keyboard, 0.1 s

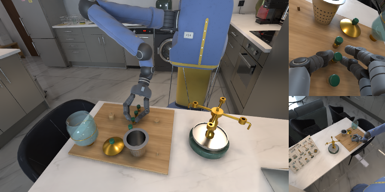R -88 510 517, -31 64 -70, -95 -29 15, 18, tips 0 -18 177, 15 27 178, -15 17 181. Base. Camera 1343, -4 59 81, 100 7 0

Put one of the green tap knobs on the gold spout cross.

> d2 r12 s2 x15
